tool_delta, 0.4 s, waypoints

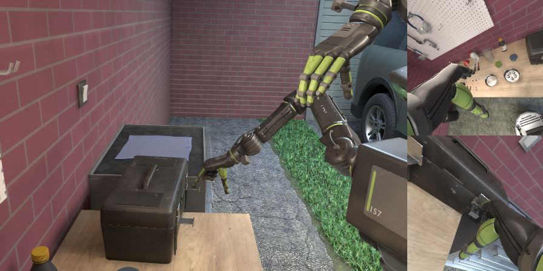R 38 600 1196, -21 98 1, -98 -21 6, 74, tips 17 -21 120, 23 100 126, 6 36 72, -10 34 63, -21 38 54. L 237 142 681, 0 100 0, 90 0 43, 96, tips 15 12 123, 21 -106 124, 4 -106 125, -13 -107 122, -28 -104 102. Camera 701, 1 32 95, 100 -3 0

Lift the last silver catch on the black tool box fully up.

R525507457482499500495t500500500i500490502m500500500r501500500l500500500 L498500500500500500500
